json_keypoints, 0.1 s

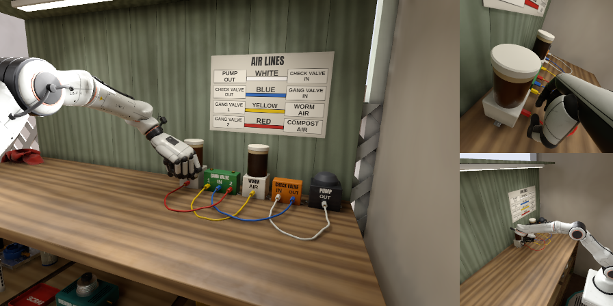R 792 -3 47, 23 -1 -97, -1 -100 0, 8, tips 24 45 155, 25 88 157, 9 61 99, -14 59 87, -31 56 78. Base. Camera 8 -458 329, 93 32 -19, 34 -94 4
{"arm": {"points": [764.2, -2.7, 163.3, 792.2, 10.6, 46.5, 791.8, -17.5, 46.6], "thumb": [23.9, 44.8, 154.9], "index": [24.9, 87.6, 157.0], "middle": [8.9, 60.8, 99.3], "ring": [-14.0, 59.3, 86.5], "little": [-30.7, 56.2, 78.4]}, "base": [0.0, 0.0, 0.000]}

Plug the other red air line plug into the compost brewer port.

{"arm": {"points": [731.0, -2.3, 181.5, 758.8, 10.4, 64.7, 758.5, -16.5, 64.8], "thumb": [24.7, 46.5, 154.1], "index": [25.0, 88.1, 156.9], "middle": [8.9, 60.8, 102.3], "ring": [-13.9, 58.2, 89.6], "little": [-29.7, 55.2, 84.4]}, "base": [0.1, 0.0, 0.000]}
